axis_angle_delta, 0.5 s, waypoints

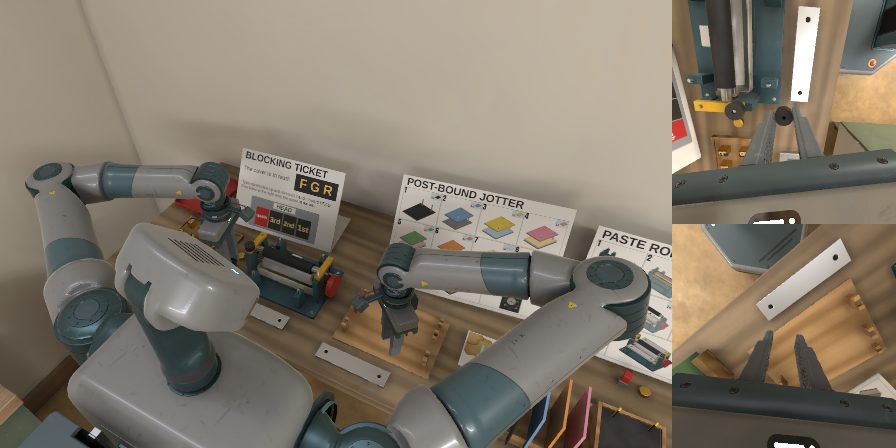R 434 -138 85, 0 0 -100, 71 71 0, 34. L 447 313 121, 0 0 -100, -98 -21 0, 27. Base. Camera -123 -306 992, 64 35 -68, 46 -89 -2

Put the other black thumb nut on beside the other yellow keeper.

right position: 0.0 -0.1 0.0
left position: 5.3 -15.0 2.0; rotation: 0.00 0.00 1.00 33.3; gripper: 1.7
base: 0.0 0.0 0.0
